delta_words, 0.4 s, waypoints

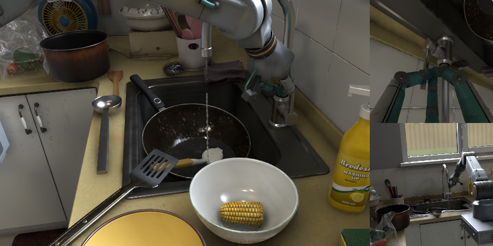R 209 331 678, 47 79 39, -38 -22 90, 0, tips 0 -4 144, 6 3 146, -4 5 146. Camera 612, -2 52 85, 100 5 0

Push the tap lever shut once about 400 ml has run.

R right 14 up 2 tipright 1t500502497i492498495m506495495
